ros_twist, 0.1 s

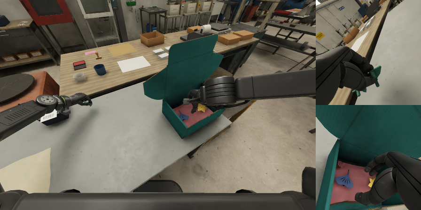R 430 -149 212, 0 -1 -100, 100 0 0, 45, tips 13 10 104, 20 68 105, 5 68 105, -8 34 56, -18 33 50. L 566 434 73, 28 -14 -95, -85 43 -31, 0, tips 12 -34 103, 20 -44 105, 4 -43 105, -9 -36 47, -18 -35 43. Base. Head 0 50. Camera 131 1 577, 64 0 -77, 0 -100 0

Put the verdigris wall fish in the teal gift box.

right_twist: {linear: {x: 0.000, y: 0.000, z: 0.000}, angular: {x: 0.00, y: 0.00, z: 0.00}}
right_gripper: {position: 0.045}
right_thumb: {thumb_x: 0.000, thumb_y: 0.000, thumb_z: 0.000}
right_index: {index_x: 0.000, index_y: 0.000, index_z: 0.000}
right_middle: {middle_x: 0.000, middle_y: 0.000, middle_z: 0.000}
right_ring: {ring_x: 0.000, ring_y: 0.000, ring_z: 0.000}
right_little: {little_x: 0.000, little_y: 0.000, little_z: 0.000}
left_twist: {linear: {x: 0.000, y: 0.000, z: 0.000}, angular: {x: 0.00, y: 0.00, z: 0.00}}
left_gripper: {position: 0.001}
left_thumb: {thumb_x: 0.000, thumb_y: 0.000, thumb_z: 0.000}
left_index: {index_x: 0.000, index_y: 0.000, index_z: 0.000}
left_middle: {middle_x: 0.000, middle_y: 0.000, middle_z: 0.000}
left_ring: {ring_x: 0.000, ring_y: 0.000, ring_z: 0.000}
left_little: {little_x: 0.000, little_y: 0.000, little_z: 0.000}
cmd_vel: {linear: {x: 0.000, y: 0.000}, angular: {z: 0.00}}
head: {pan: 0.00, tilt: 0.00}
